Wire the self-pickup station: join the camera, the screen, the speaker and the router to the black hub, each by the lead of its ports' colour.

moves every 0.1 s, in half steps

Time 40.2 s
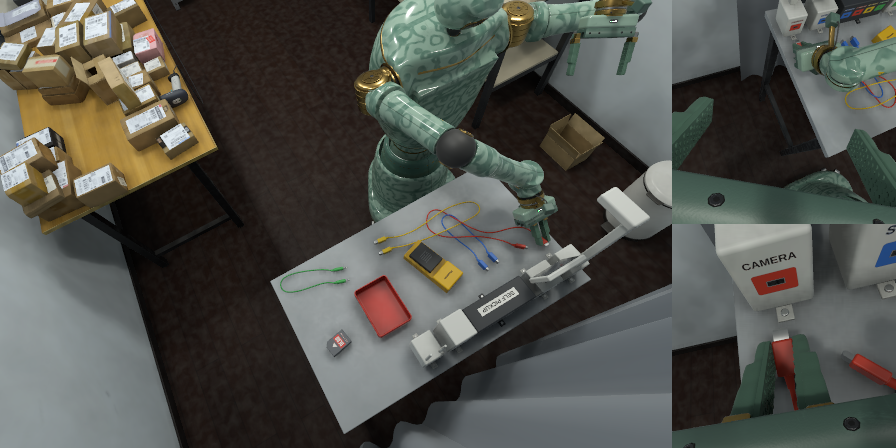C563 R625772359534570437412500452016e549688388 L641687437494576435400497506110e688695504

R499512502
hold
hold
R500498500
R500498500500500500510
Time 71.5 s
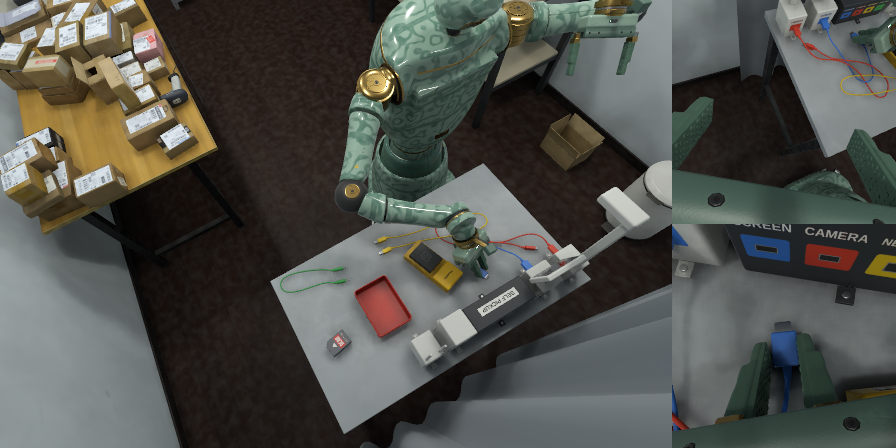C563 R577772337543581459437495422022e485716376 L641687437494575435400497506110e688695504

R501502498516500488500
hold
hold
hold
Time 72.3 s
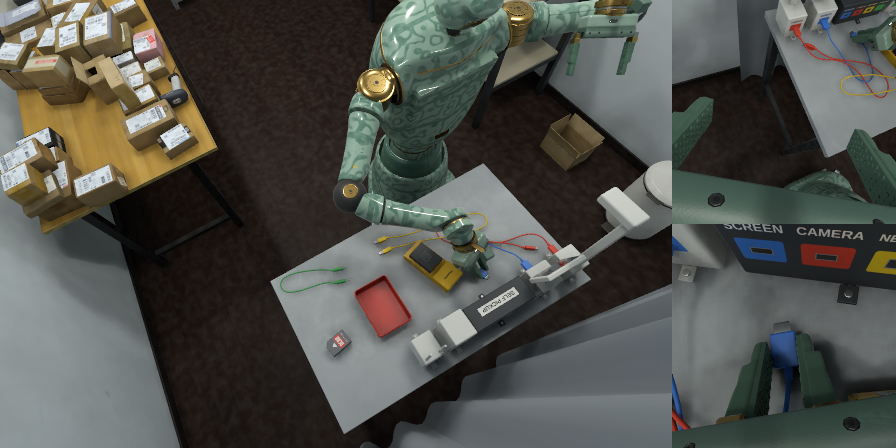C563 R578773337546581463437500422021e483717376 L641687437494575435400497506110e688695504

R500504500
R500508500
R498510500
R499510502
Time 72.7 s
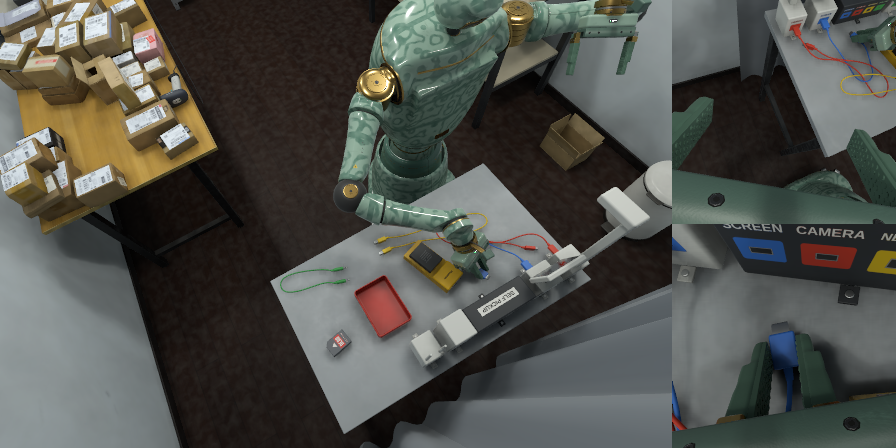C563 R578773337546581463437500422021e484717377 L641687437494575435400497506110e688695504

hold
hold
hold
R500506500500500500490
R500506500500500502490
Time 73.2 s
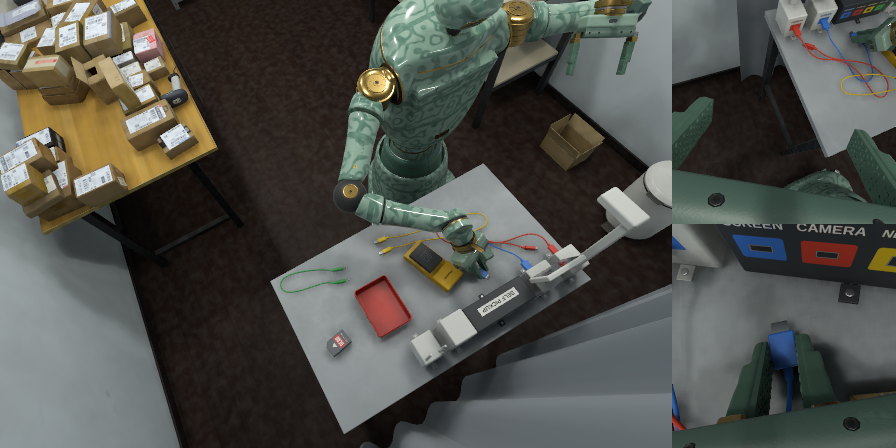C563 R578774337546580463437500422020e484717377 L641687437494575435400497506110e688695504

R500506500500500502490
hold
R502494501
R511470502500502500500
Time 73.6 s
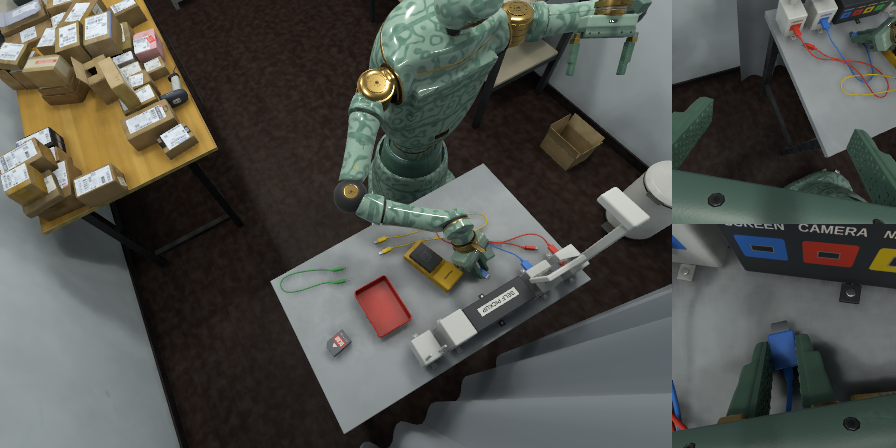C563 R578773337546581463437500422020e484717376 L641687437494575435400497506110e688695504

R517444502497510497500
R519436510495520495500
R517446512492526494500
R515468509492528494500
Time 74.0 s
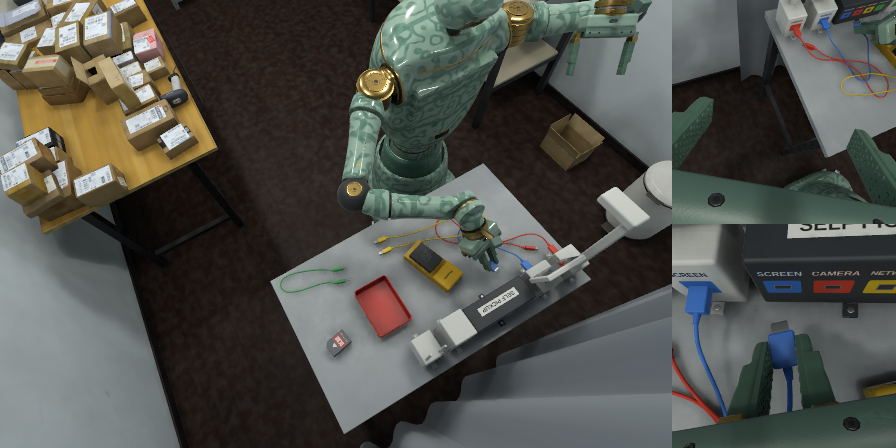C563 R582762339543578454427500431020e487713375 L641687437494575435400497506110e688695504

R513488501492530494500
R512504497490528494500
R512516491492524494500
R510520483495518495500
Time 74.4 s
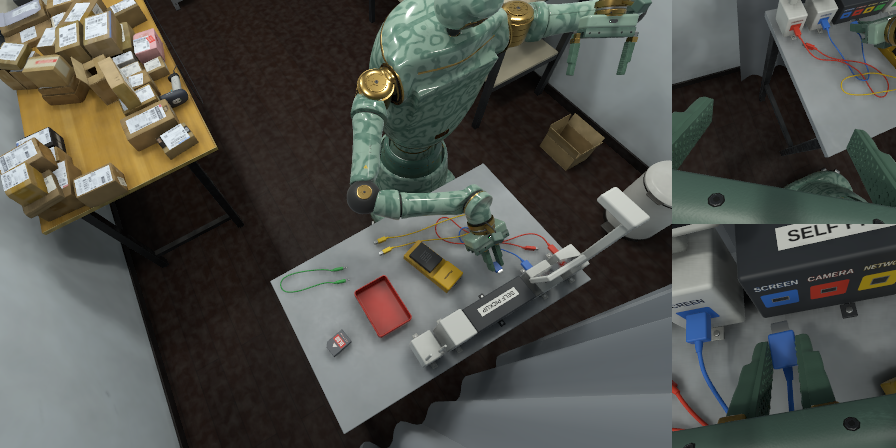C563 R585762337535573441414500449020e493716374 L641687437494575435400497506110e688695504

R508516484496512499500
hold
hold
hold
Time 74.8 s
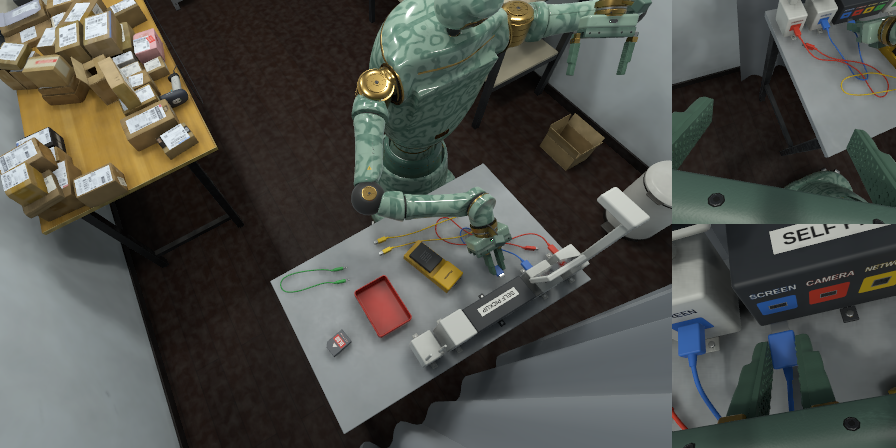C563 R586764336533572439412499452020e496718374 L641687437494575435400497506110e688695504

hold
hold
R504504491
R508506484500500498500
R508506484
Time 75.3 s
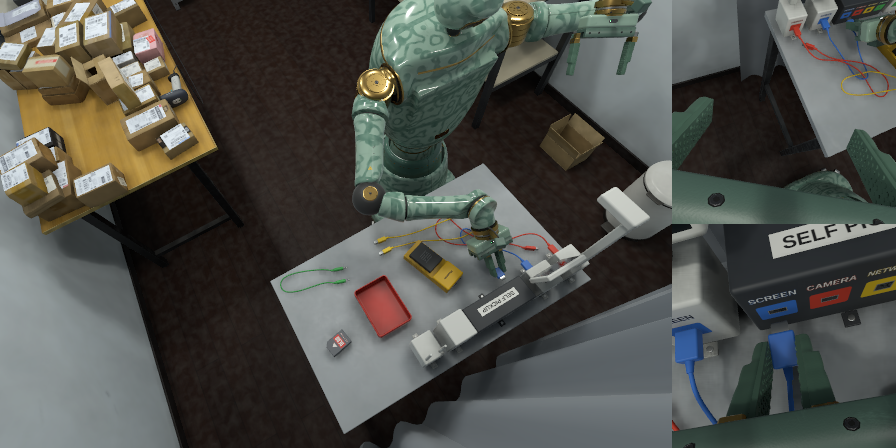C563 R587765334533572439412500453020e497718374 L641687437494575435400497506110e688695504

R507504486
R507500488
R506498490
R502498493
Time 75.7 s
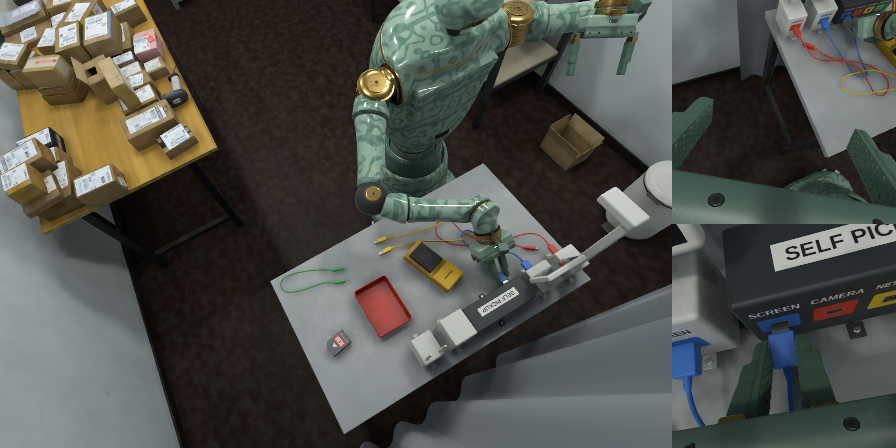C563 R588765331533572439412500452020e498718374 L641687437494575435400497506110e688695504

hold
hold
R504498491
R509498485
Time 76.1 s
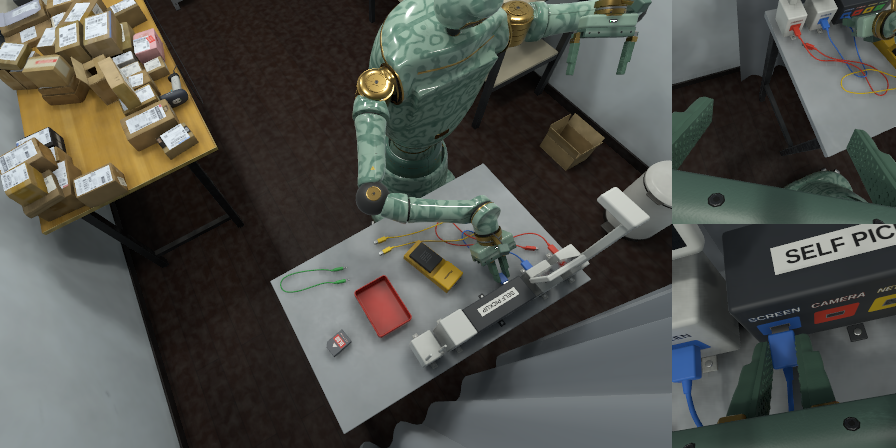C563 R588765330533572439412500452020e499718374 L641687437494575435400497506110e688695504

R511498479
R514498474
R514500474
R509500479
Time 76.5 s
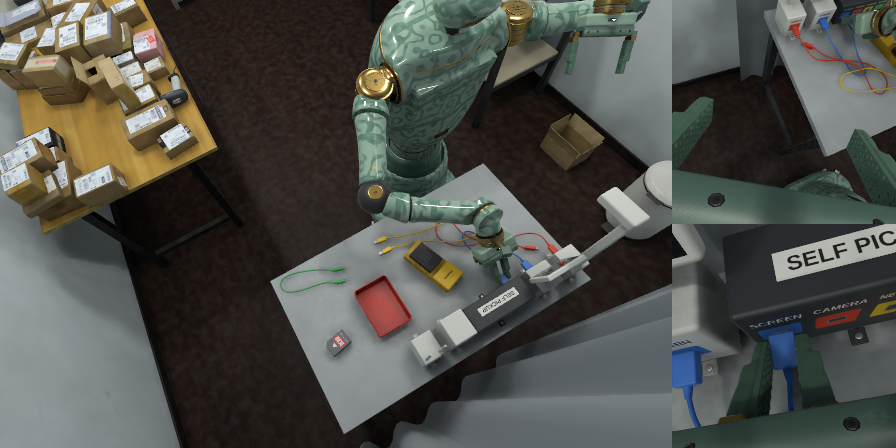C563 R589765329532573440412500452020e500718374 L641687438494575434400497506110e688695504

R505500486
R503500495
R503500495
R503500497
hold
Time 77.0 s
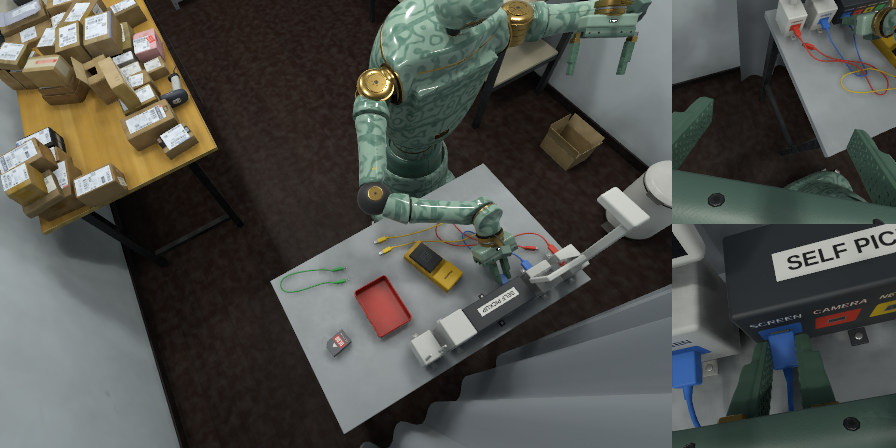C563 R589765329533573440412500452020e500718374 L641687437494575435400497506110e688695504

hold
R506500490495500497500
R506498484
R509498477
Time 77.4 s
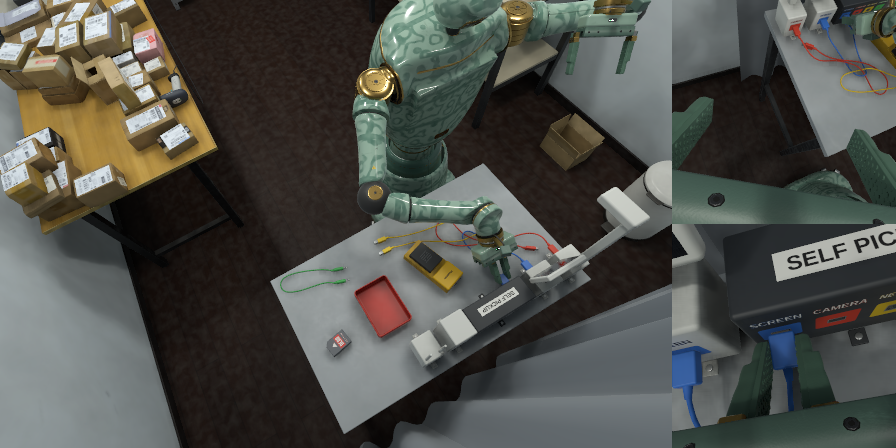C563 R589765329533573440412500452020e500718374 L641687438494575435400497506110e688695504

R512498472
R512498472
R510498475493502496500
R504500485e500498500
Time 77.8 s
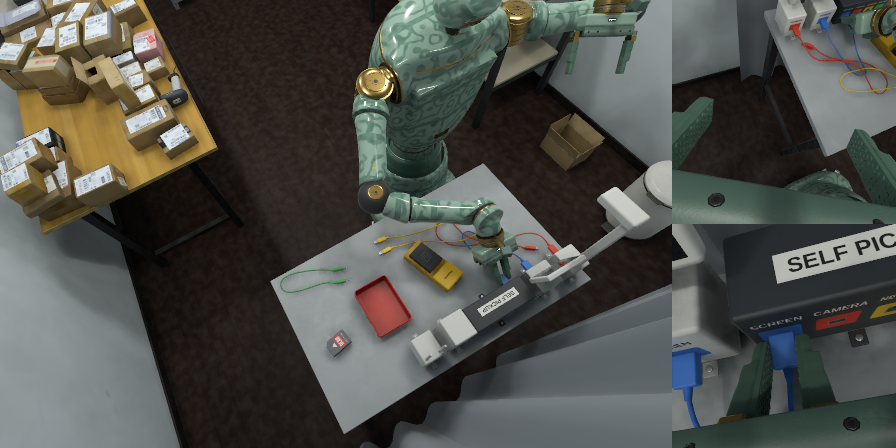C563 R589765329533573440412500452020e500718374 L641687438494575435400497506110e688695504

R501500494
R499500496
hold
hold
R500498498
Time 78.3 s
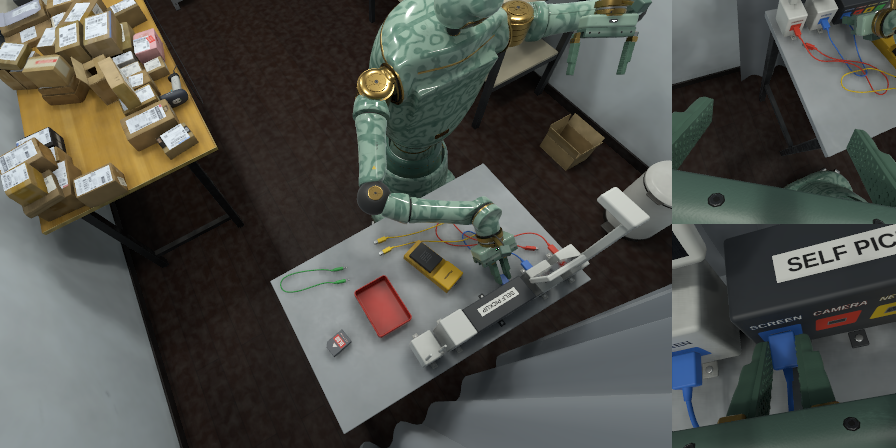C563 R589765329533572439412500452020e500717374 L641687437494575435400497506110e688695504

R499498502
hold
hold
R499498502500500500500
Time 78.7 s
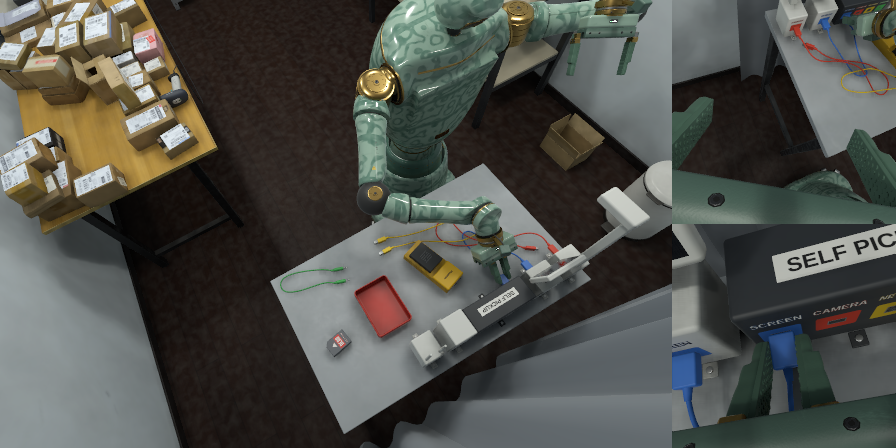C563 R589765329533571438412500452020e499718374 L642687437494575435400497506110e688695504

hold
hold
hold
R499498502500500500520
hold
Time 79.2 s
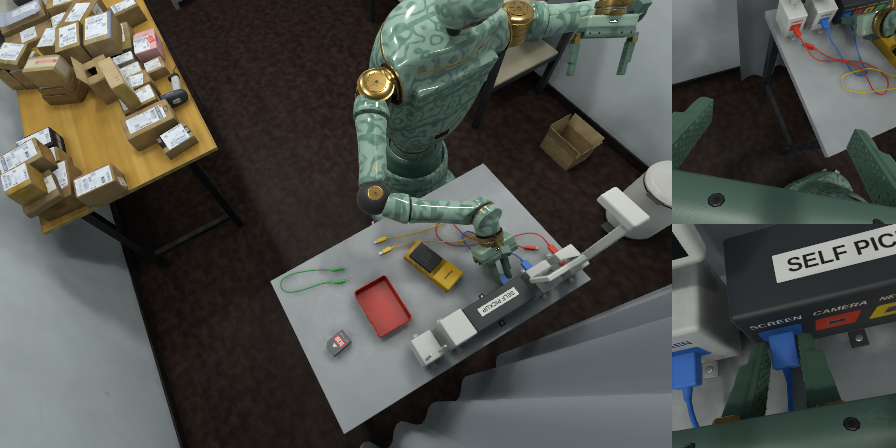C563 R589765329533572439412500452039e499717374 L641687437494575435400497506110e688695504

R499498502498500499500
hold
R499498502
R497484513
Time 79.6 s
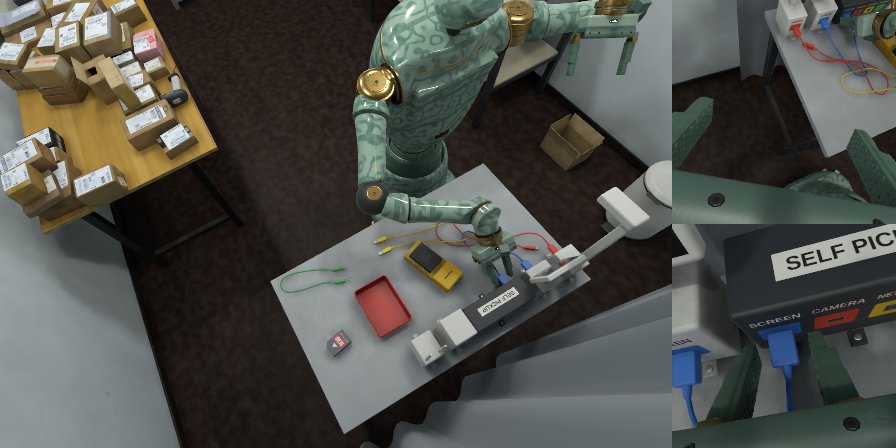C563 R589765329534571438412500452040e499718374 L641687437494575435400497506110e688695504

R495466530500496500500
R505458546498480500500
R522460558498462500500
R536472561500450500500
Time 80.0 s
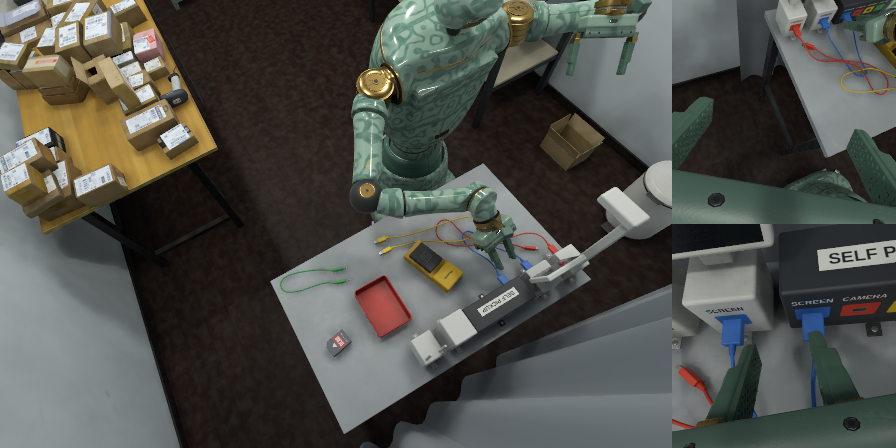C563 R592756341545570445423499436040e495714374 L641687437494575435400497506110e688695504

R543484557500448500500
R546494553500446498500
R545500549500446498500
R540506544500448500500
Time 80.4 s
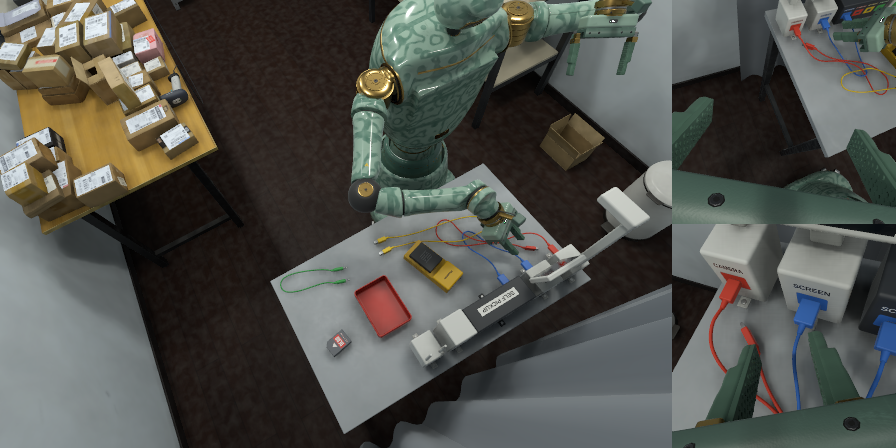C563 R601756352564570467455499411040e494713374 L641687437494575435400497506110e688695504

R534510537500452500500
R525514525500460498500
R516514517500470498500
R506510509500484500500
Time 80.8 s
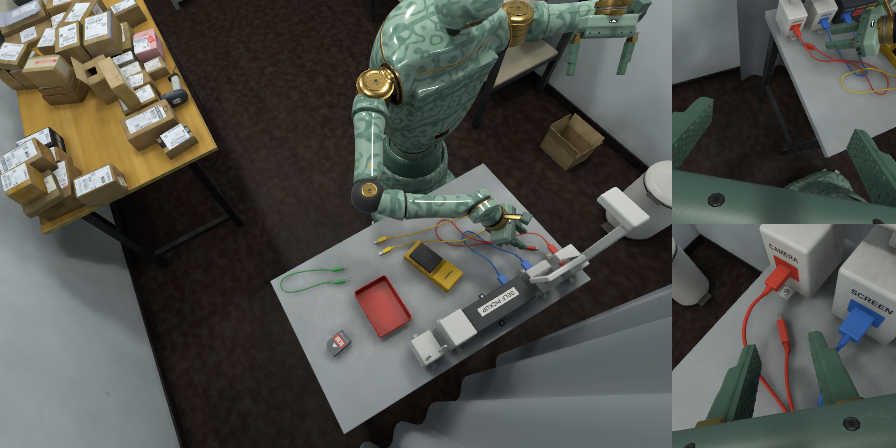C563 R606758357570570484479499402040e496713374 L641687437494575435400497506110e688695504

R501502504500494500500
hold
hold
R510508500490500502468
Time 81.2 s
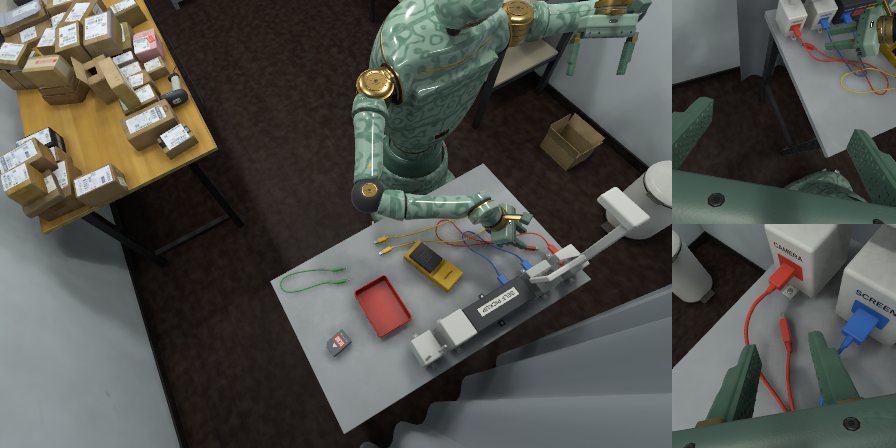C563 R607759357570570485481498402040e496713374 L641687437494575435400497506110e688695504

R523518501479498505500
R531522501471498507500
R531524501469498508500
R527526502475498506500
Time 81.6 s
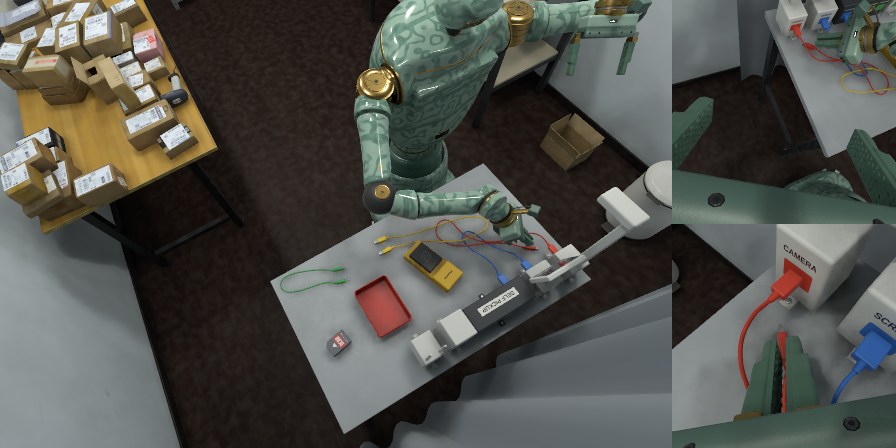C563 R613764357567569472484477404006e504716374 L641687437494576435400497506110e688695504

R523530501483498504500
R512530499
R506524501
R501514498
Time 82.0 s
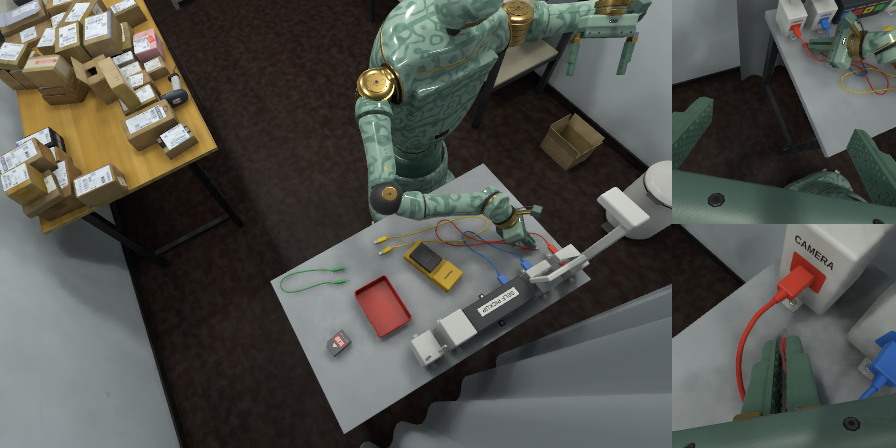C563 R616769357567568469485471406006e508720375 L641687437494575435400497506110e688695504

R499508496502500500500
R498508492516500498500
R496508491532500496500
R495506489540502494500
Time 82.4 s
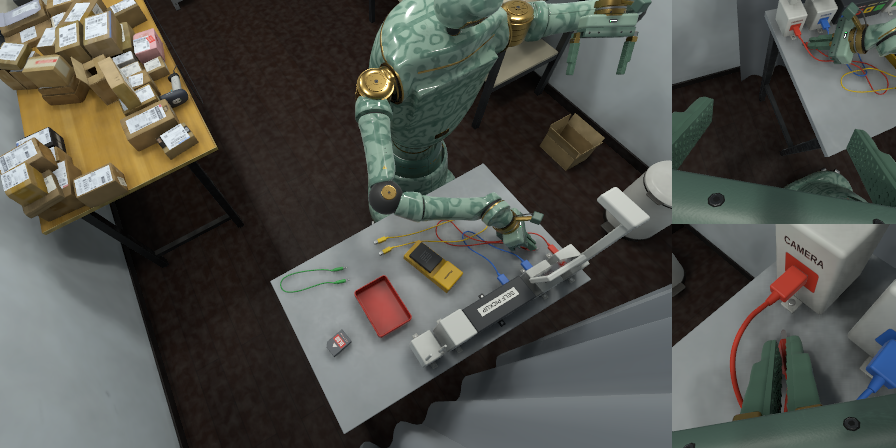C563 R616769356568569476485482403007e508719374 L641687437494575435400497506110e688695504

R495506489538502495500
R496508493528500497500
R497508497518500500500
R498508499513500501500
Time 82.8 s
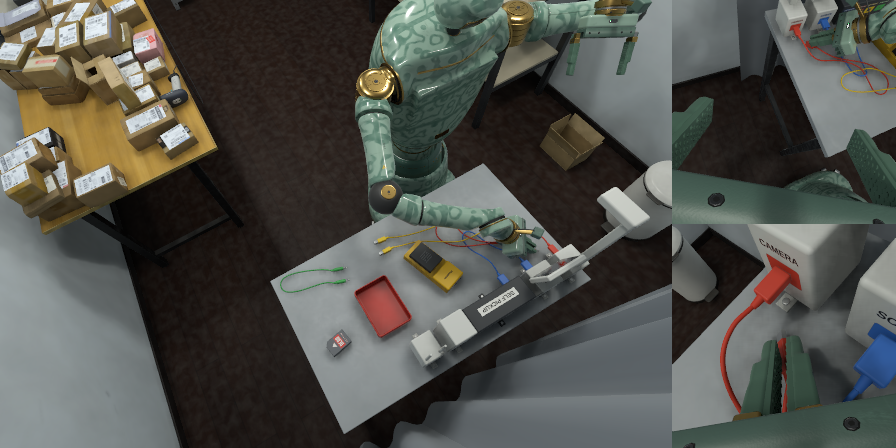C563 R616769353571570491484503401007e507717374 L641687437494575435400497506110e688695504

R498508499510500500500
R502506501510498500500
R515500513510496500500e513558518
R510502508512498499500e514614540
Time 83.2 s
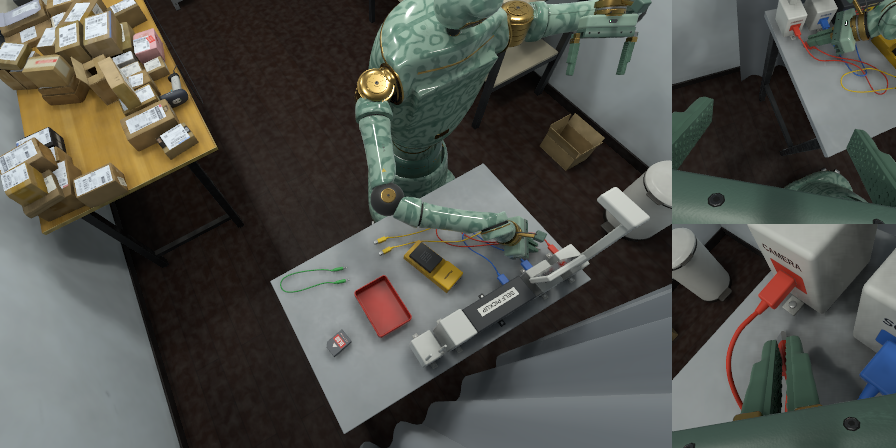C563 R618769354572570498486511402006e509723376 L641687437494575435400497506110e688695504

R489512488502502501500e505606544
R481516482481504505500e494554526
R491514490466502506500
R499506494463500507500
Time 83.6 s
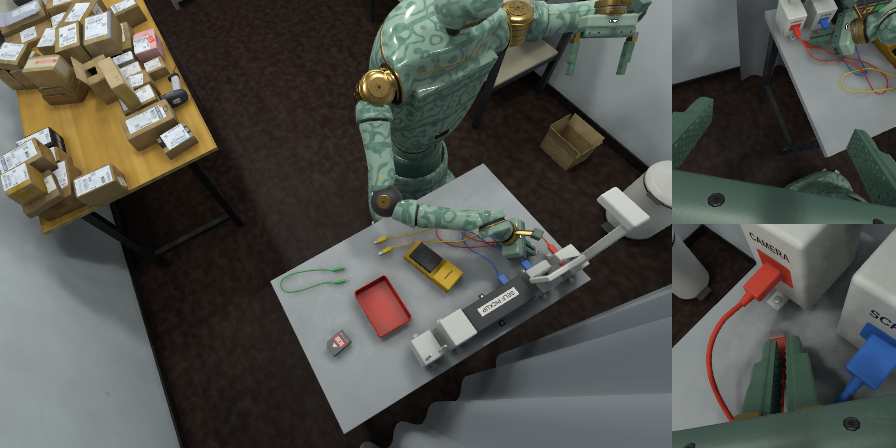C563 R616771351570570486484496401006e509737381 L641687437494575435400497506110e688695504

R497508497470500505500
R497508497486500503500
hold
hold
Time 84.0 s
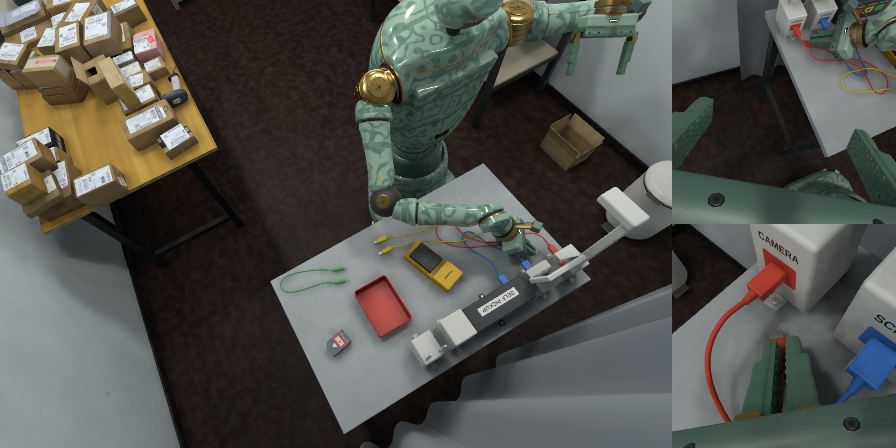C563 R616770351569569479484486402006e508737382 L641687437494575435400497506110e688695504

R498502499488500503494
R499494502481500505500
R502496516486500503500
R505500528
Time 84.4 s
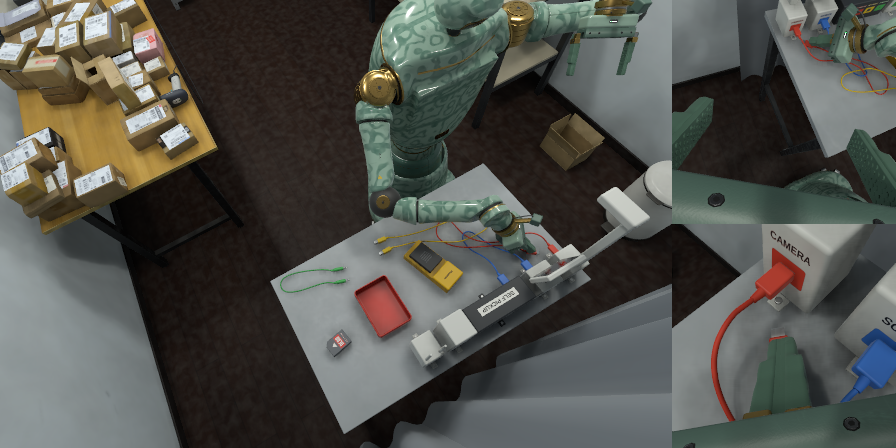C563 R616770353567568472484476404000e508738382 L641687437494575435400497506110e688695504

R503502520
hold
R499500502
hold
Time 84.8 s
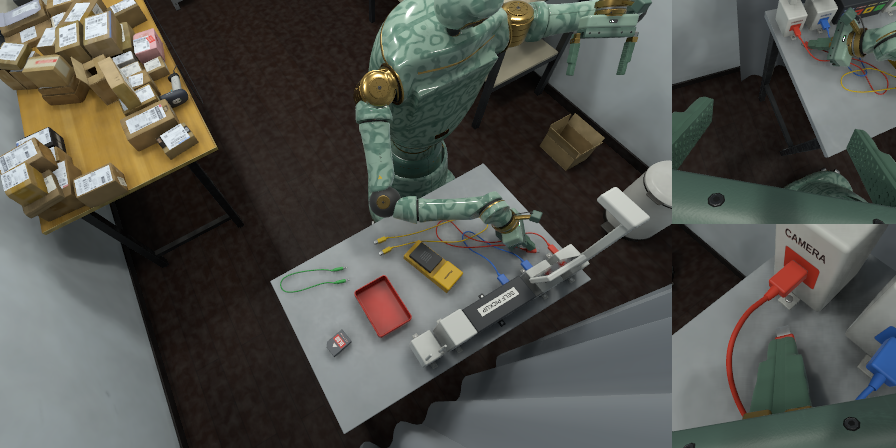C563 R616770355567568472484476404000e508739383 L641687437494575435400497506110e688695504

R500500500500500500518
R500502502
R501504504
hold
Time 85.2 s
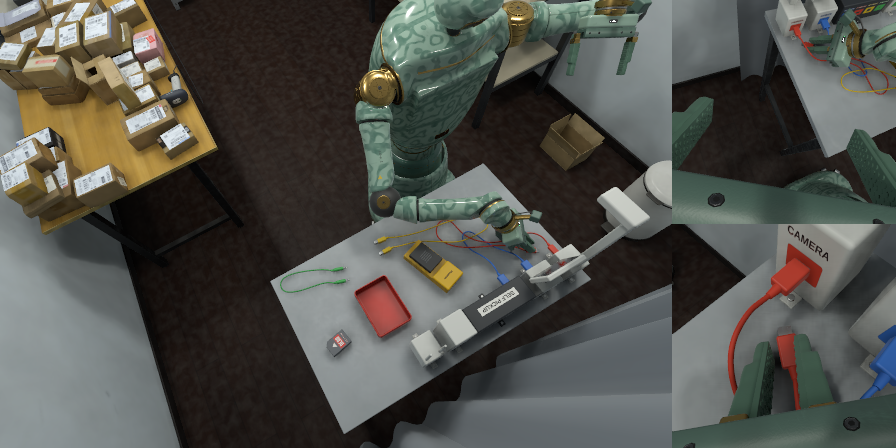C563 R616771355567568472484476404018e508739383 L641687437494575435400497506110e688695504

R499500502
hold
hold
R499498494
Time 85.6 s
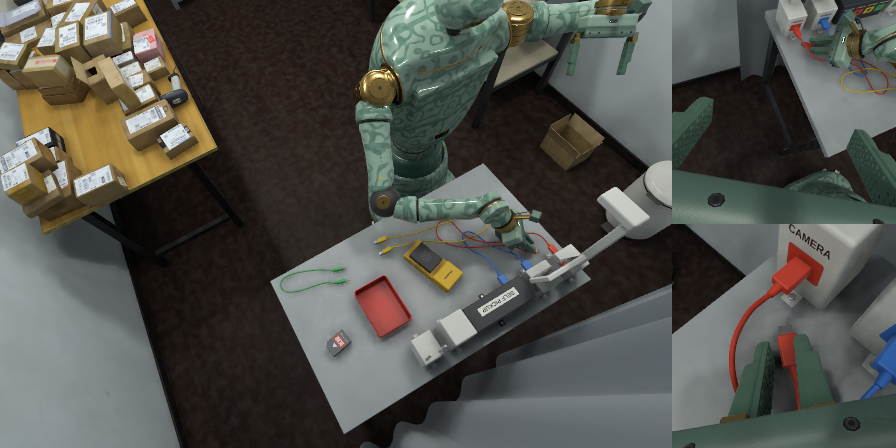C563 R616771356567569472484476404018e508739383 L641687437494575435400497506110e688695504

R497500488
R497502488512500499500
R499504494526500496500
R501502498532500494500
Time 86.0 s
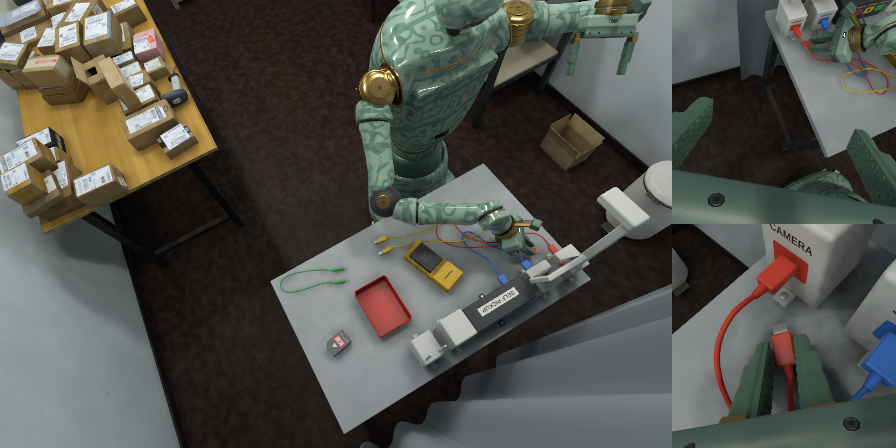C563 R616772354568570479484486402018e508738382 L641687437494575435400497506110e688695504

R503502497530500495500
R504500499518500498500
hold
R500498502
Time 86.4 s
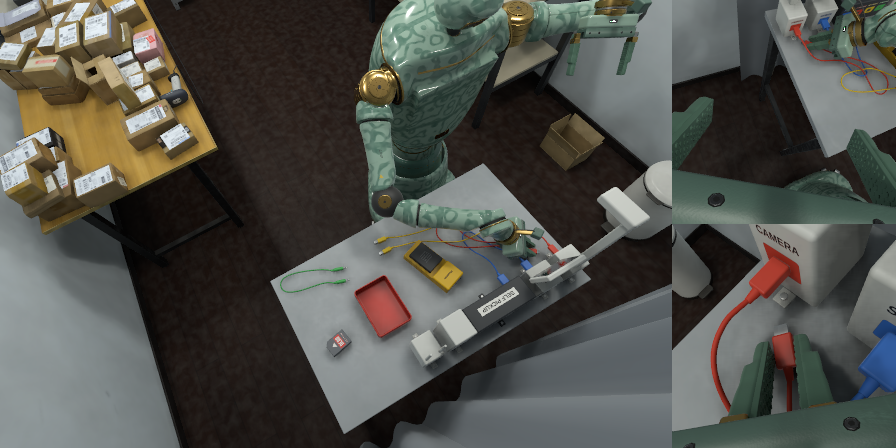C563 R616772353570571489484500401018e509737382 L641687437494575435400497506110e688695504

hold
hold
hold
hold
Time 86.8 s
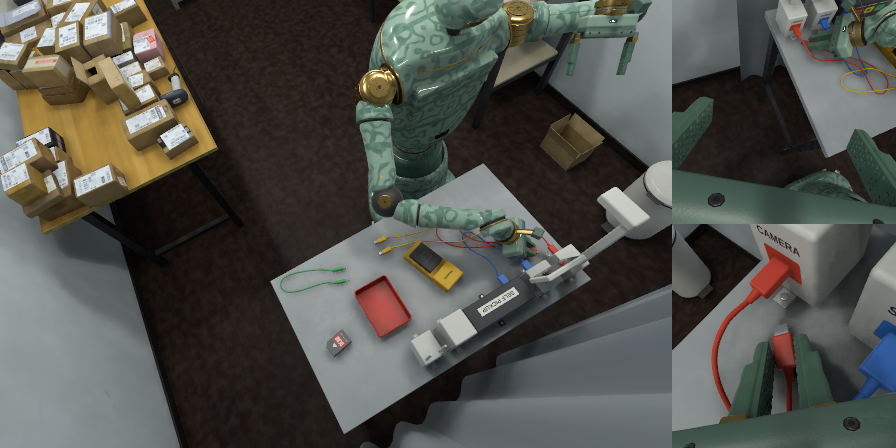C563 R617772353570571489484500401018e509737382 L641687437494575435400497506110e688695504

R502498500500500500497
R504500501
R502502501
R500504502
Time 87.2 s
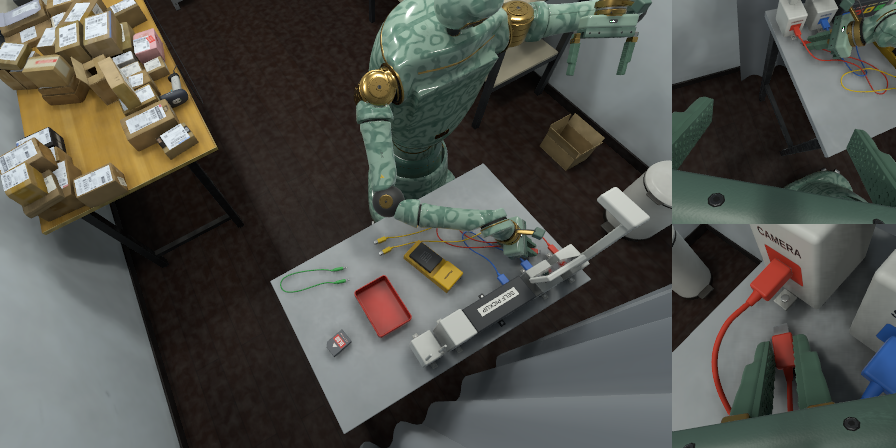C563 R617773353570571489484500401017e510737382 L641687437494575435400497506110e688695504

R498506500
R498508500
hold
hold
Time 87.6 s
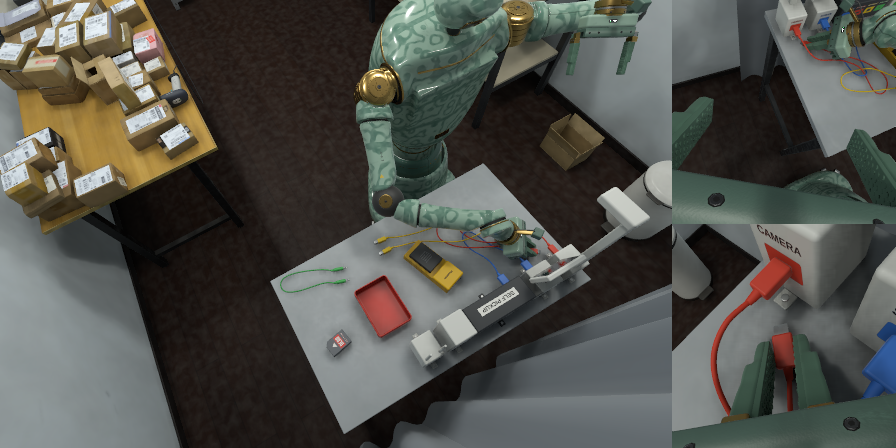C563 R617773353570570489484500401017e510737382 L641687437494575435400497506110e688695504

R498508500500500500492
R498508500500500500492
R498508500500500502492
hold
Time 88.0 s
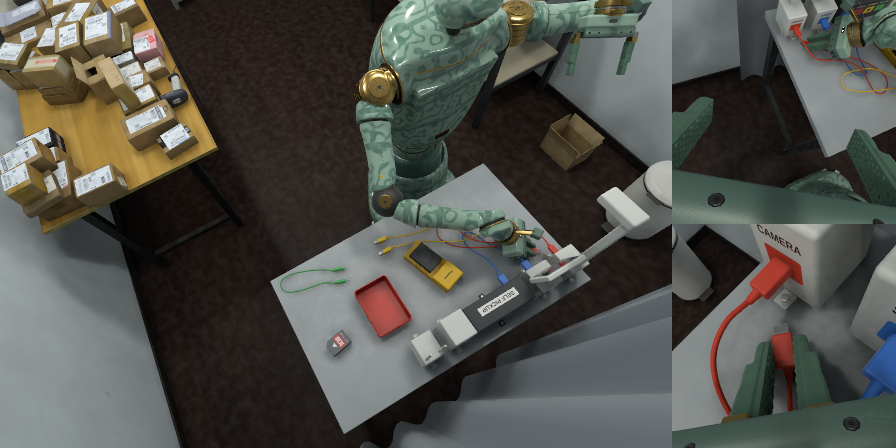C563 R617773353571570489484500401017e509738382 L641687437494575435400497506110e688695504

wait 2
R500504500
R504486499
R508462498
R506436507
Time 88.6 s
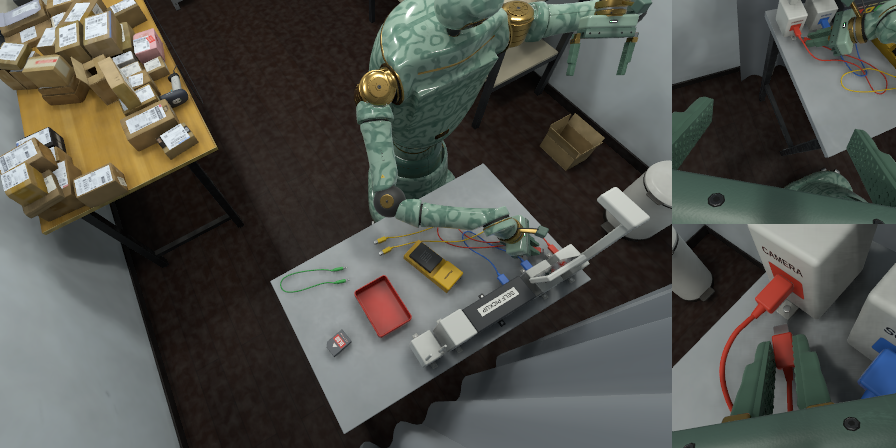C563 R618769353570571489484500401016e511735381 L641687437494576435400497506110e688695504

R498424519
R494426524
R492434525
R493446520
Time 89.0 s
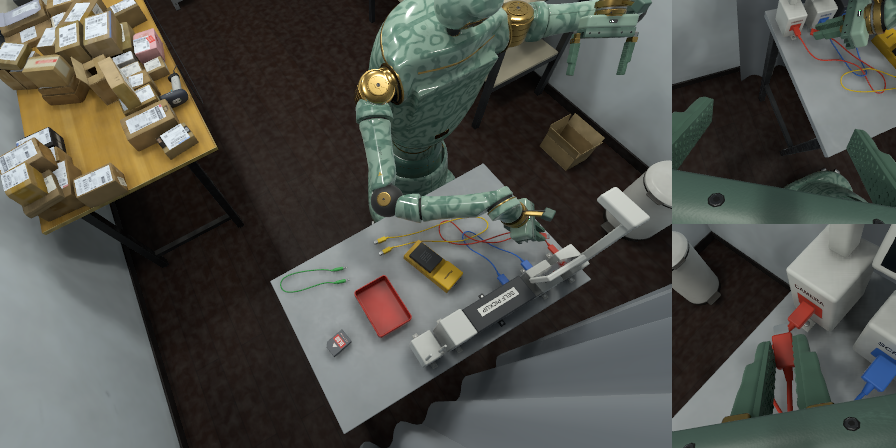C563 R617752358570571489484500401016e509729378 L641687437494575435400497506110e688695504

R496460515
R498478509
hold
hold
R498500500
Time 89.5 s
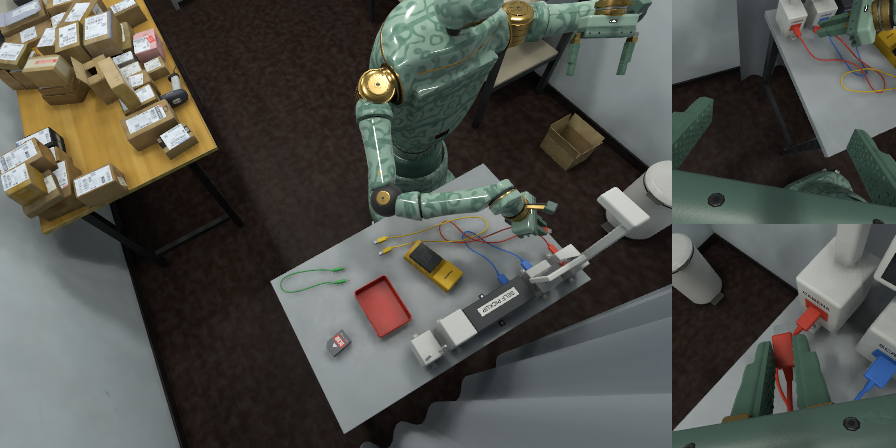C563 R617748359570571489484500401016e508726377 L641687437494576435400497506110e688695504

R491502498500504500500
R475506492500512500500e481518507
R453510483500524498500e464530511
R430512474500538498500e446532513
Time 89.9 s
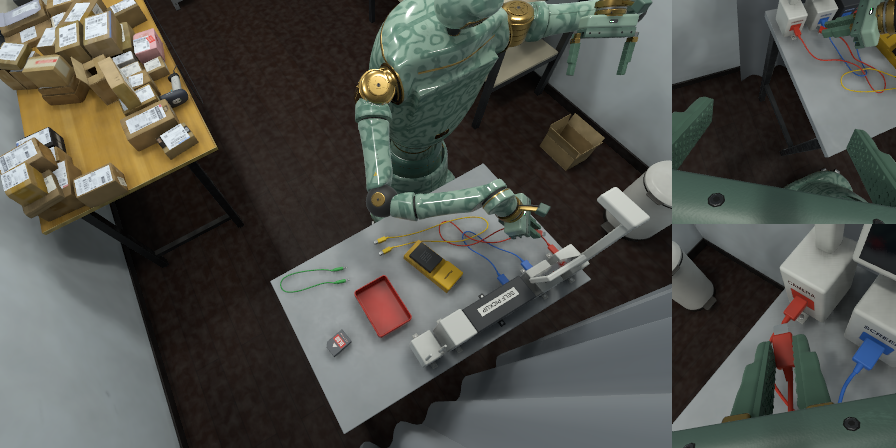C563 R613749358569571484477500403016e504730378 L641687437494575435400497506110e688695504

R412510468500548498500e438528515
R398504463498556500500e436524518
R392498461498562500500e440514517
R392490462498562500500e448506513
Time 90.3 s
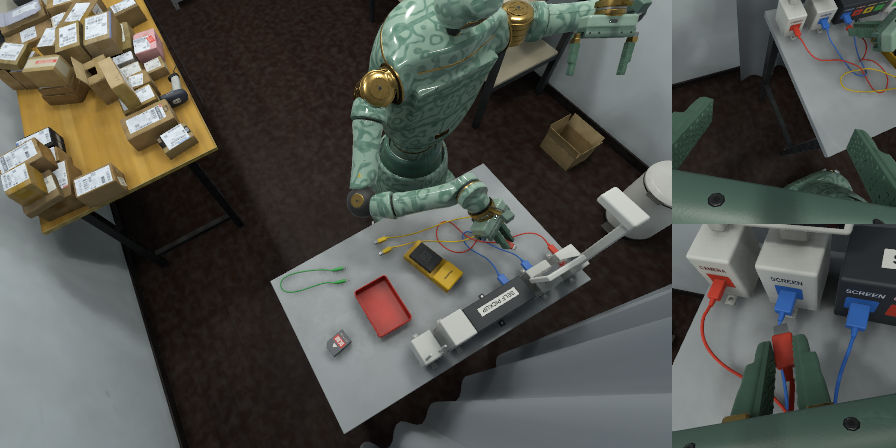C563 R590751349557569456438500422016e490735382 L641687437494575435400497506110e688695504

R400484469498556500500e459500508
R414480476498548500500e468496506
R436482483500538500500
R461488491500524500500
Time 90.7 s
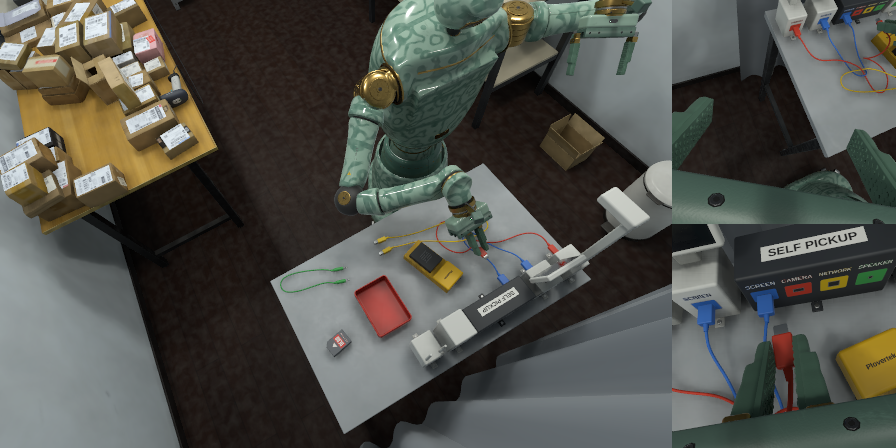C563 R572748344540569439416500446016e482734383 L641687437494575435400497506110e688695504

R483494496
R496498499
hold
hold
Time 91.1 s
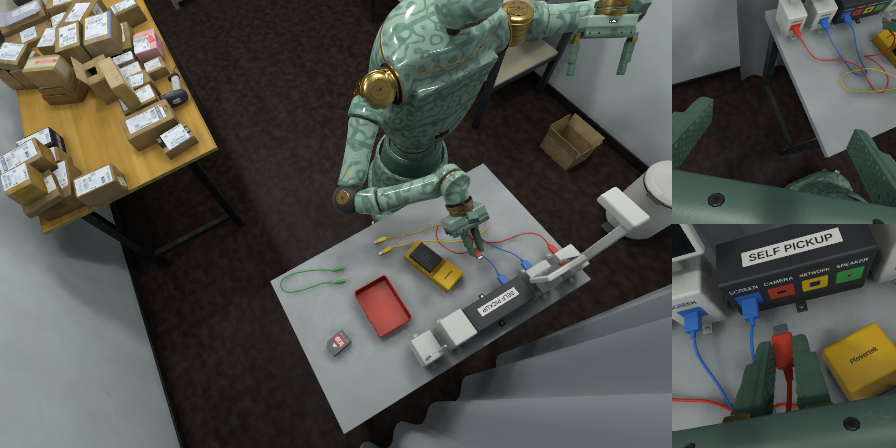C563 R569747343535569436412500452016e481733383 L641687437494575435400497506110e688695504

R509518485
R519540467
R525556457
R526560453
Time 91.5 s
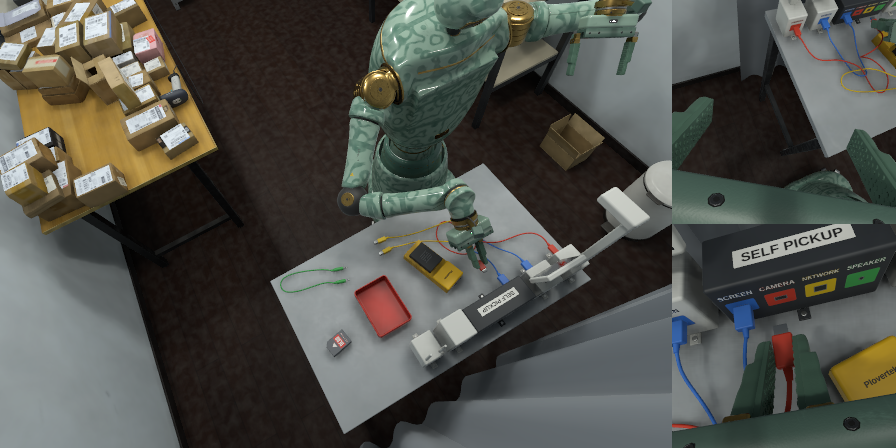C563 R572754337535569436412500452016e484736384 L641687437494575435400497506110e688695504

R523550459
R518538471
R507520486
R501506496
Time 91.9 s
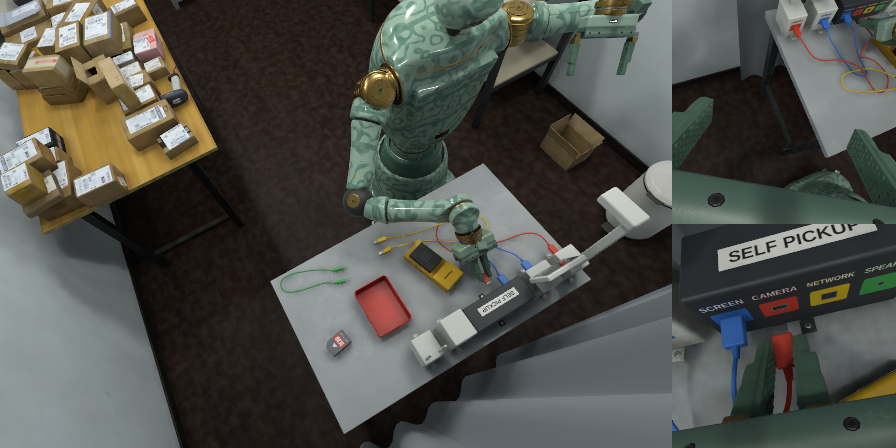C563 R576763330535569436412500452016e488739384 L641687437494575435400497506110e688695504

hold
hold
R507504486
R512506472
R512504474
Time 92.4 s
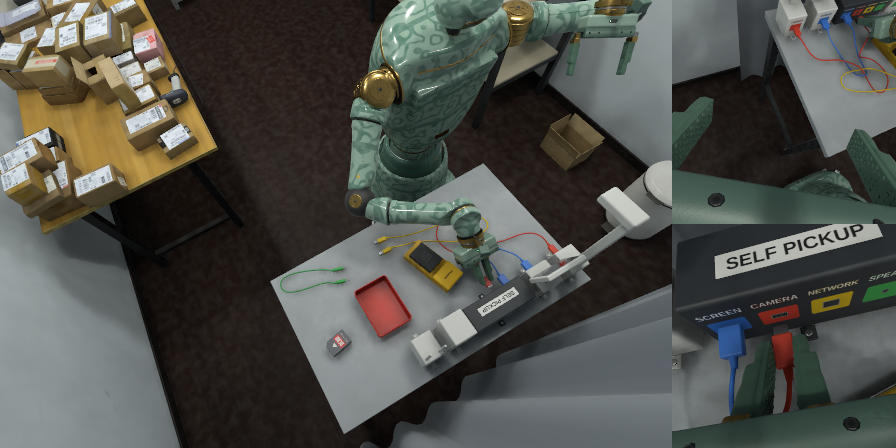C563 R577764327535569436412500452016e490739384 L641687437494575435400497506110e688695504

R509500485
R503498495
hold
R501498498498500500500
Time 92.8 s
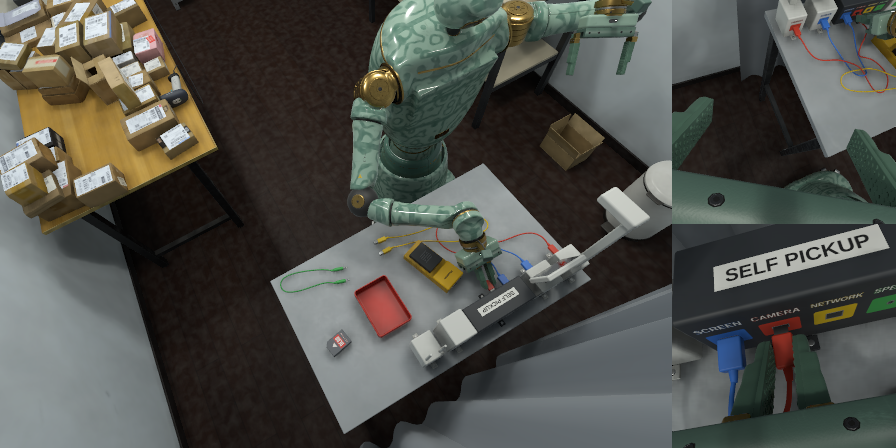C563 R578764325535569436412500452016e491738383 L641687437494575435400497506110e688695504

hold
R501498496
R504498491
R506498484498500499500
